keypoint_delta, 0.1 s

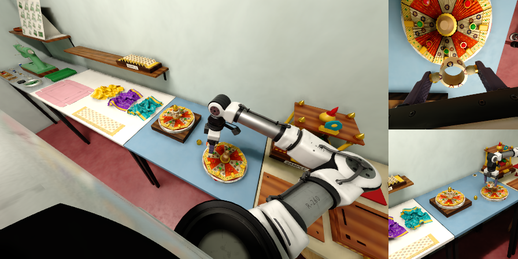R 88 508 367, -1 100 -1, -24 -1 -97, 82. Base. Camera 1452, 0 74 67, 100 0 0

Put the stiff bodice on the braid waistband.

R522490493463499494538501510 B500500500
